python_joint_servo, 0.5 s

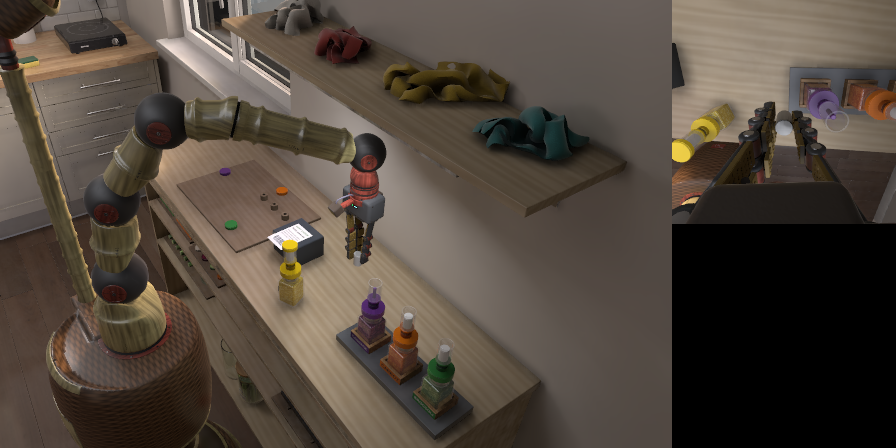R joints 33 7 19 80 1 73 -37, 516 -310 254, 1 2 -100, 6 -100 -2, 20. Torso joints 126. Base. Camera -174 -1080 1112, 50 63 -60, 79 -61 2
arm.servo_j([0.579, 0.124, 0.331, 1.403, 0.020, 1.282, -0.641])
arm.gripper.move(0.020)
torso.move(0.126)
base.move(0.000, 0.000, 0.000)

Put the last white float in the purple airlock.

arm.servo_j([0.676, 0.220, 0.301, 1.299, 0.011, 1.323, -0.676])
